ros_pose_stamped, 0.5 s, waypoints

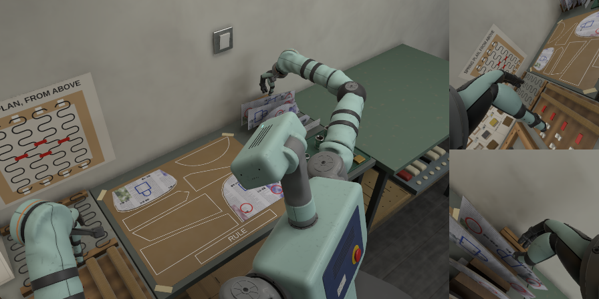R 527 -647 959, 0 0 -100, 93 -36 0, 18, tips 12 24 104, 18 55 106, 3 54 105. L 465 328 1142, 0 0 -100, -77 64 0, 81, tips 13 10 103, 18 -89 104, 3 -90 105. Base. Camera -69 554 1800, 43 -63 -65, -84 -54 -3
right_pose: {position: {x: 0.5272, y: -0.6468, z: 0.9594}, orientation: {x: -0.825, y: -0.565, z: 0.001, w: 0.003}}
right_gripper: {position: 0.0179}
right_thumb: {thumb_x: 0.0125, thumb_y: 0.0240, thumb_z: 0.1042}
right_index: {index_x: 0.0181, index_y: 0.0546, index_z: 0.1056}
right_middle: {middle_x: 0.0033, middle_y: 0.0544, middle_z: 0.1053}
left_pose: {position: {x: 0.4655, y: 0.3278, z: 1.1419}, orientation: {x: -0.424, y: 0.906, z: 0.000, w: 0.002}}
left_gripper: {position: 0.0806}
left_thumb: {thumb_x: 0.0127, thumb_y: 0.0103, thumb_z: 0.1033}
left_index: {index_x: 0.0178, index_y: -0.0891, index_z: 0.1042}
left_middle: {middle_x: 0.0034, middle_y: -0.0896, middle_z: 0.1052}
base: {forward: 0.0000, left: 0.0000, turn_left: 0.000}

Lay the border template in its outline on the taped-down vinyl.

right_pose: {position: {x: 0.5277, y: -0.6446, z: 0.9498}, orientation: {x: -0.825, y: -0.565, z: 0.001, w: 0.003}}
right_gripper: {position: 0.0111}
right_thumb: {thumb_x: 0.0125, thumb_y: 0.0280, thumb_z: 0.1042}
right_index: {index_x: 0.0181, index_y: 0.0486, index_z: 0.1056}
right_middle: {middle_x: 0.0033, middle_y: 0.0494, middle_z: 0.1053}
left_pose: {position: {x: 0.4655, y: 0.3277, z: 1.1419}, orientation: {x: -0.424, y: 0.906, z: 0.000, w: 0.002}}
base: {forward: 0.0001, left: 0.0001, turn_left: 0.000}
